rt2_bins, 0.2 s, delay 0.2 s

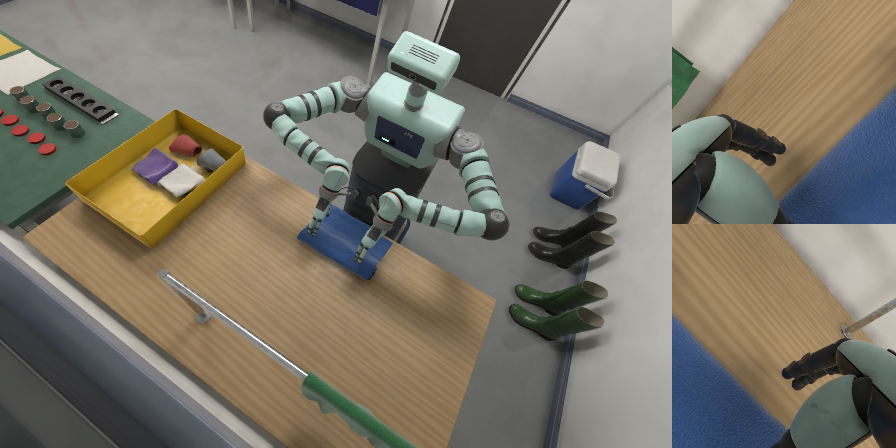R 527 -71 896, -1 0 -100, 100 -1 -1, 81, tips 13 -8 104, 18 87 105, 3 87 106. L 524 109 897, -1 0 -100, -100 1 1, 81, tips 12 8 104, 18 -87 105, 3 -87 105. Base. Camera 1029 199 1832, -49 -20 -85, -53 84 10

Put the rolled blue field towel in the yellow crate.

0 128 128 128 128 128 128 0 128 128 128 128 128 128 128 128 128 128 128 128 128 128 128 1 128 128 128 128 128 128 128 128 128 128 128 128
